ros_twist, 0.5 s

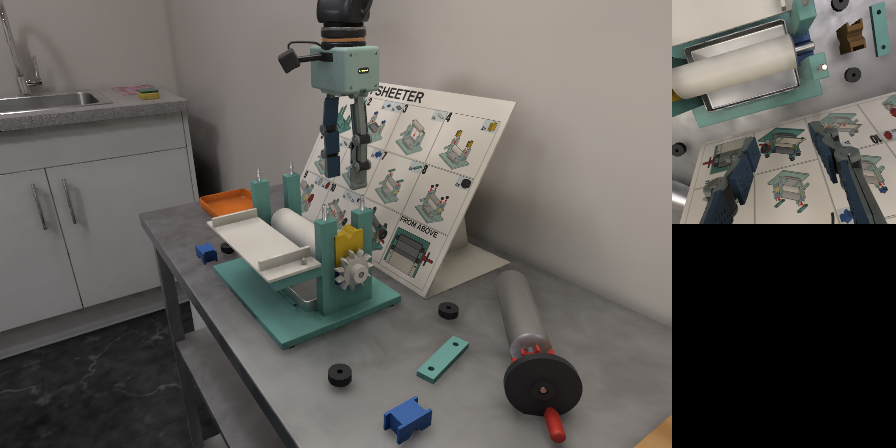R 574 200 957, 0 1 -100, -1 100 1, 60. Base. Camera 186 -389 1171, 49 78 -40, 84 -54 -2

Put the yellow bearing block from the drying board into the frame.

twist: {linear: {x: -0.015, y: -0.246, z: 0.000}, angular: {x: 0.00, y: 0.00, z: 0.00}}
gripper: {position: 0.060}
cmd_vel: {linear: {x: 0.000, y: 0.000}, angular: {z: 0.000}}
